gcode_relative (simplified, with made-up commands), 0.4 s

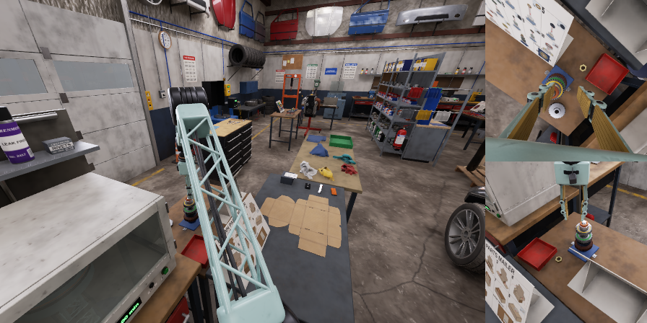R 716 -655 292, -1 0 -100, -50 86 0, 62. Camera 16 126 989, 36 -83 -43, -92 -40 0

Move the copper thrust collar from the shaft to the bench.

G91 G1 X26.8 Y-12.0 Z0.1 A0.0 B0.4 C-16.4 S62.4
